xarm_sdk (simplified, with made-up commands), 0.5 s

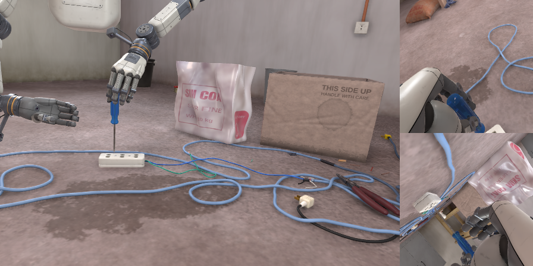R 391 -26 122, 74 67 3, -64 72 -28, 50, tips 15 14 124, 21 79 125, 4 79 125, -12 80 122, -27 82 109. L 430 117 199, 0 -29 -96, -96 26 -8, 10, tips 15 -34 123, 21 -57 126, 4 -61 124, -13 -52 122, -28 -55 109. Camera 1246 157 329, -93 25 -26, 24 97 7
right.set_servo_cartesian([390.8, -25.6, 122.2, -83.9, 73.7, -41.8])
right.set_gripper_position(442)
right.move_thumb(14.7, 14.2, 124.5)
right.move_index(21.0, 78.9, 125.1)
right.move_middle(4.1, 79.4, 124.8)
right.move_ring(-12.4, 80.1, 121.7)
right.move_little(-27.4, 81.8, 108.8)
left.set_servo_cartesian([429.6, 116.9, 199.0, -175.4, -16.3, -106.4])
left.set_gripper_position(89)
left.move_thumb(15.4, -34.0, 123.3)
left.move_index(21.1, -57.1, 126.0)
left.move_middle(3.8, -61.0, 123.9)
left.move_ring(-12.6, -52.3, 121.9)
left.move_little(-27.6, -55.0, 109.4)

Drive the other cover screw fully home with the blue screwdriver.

right.move_thumb(14.8, 14.0, 124.7)
right.move_index(21.0, 79.1, 125.1)
right.move_middle(4.1, 79.6, 124.8)
right.move_ring(-12.4, 79.9, 121.7)
left.set_servo_cartesian([430.0, 121.6, 197.1, -175.1, -15.6, -47.1])
left.set_gripper_position(4)
left.move_thumb(16.5, -63.0, 110.3)
left.move_index(19.9, -42.1, 119.9)
left.move_middle(4.7, -44.3, 115.3)
left.move_ring(-12.6, -52.0, 121.9)
left.move_little(-27.9, -55.8, 109.4)
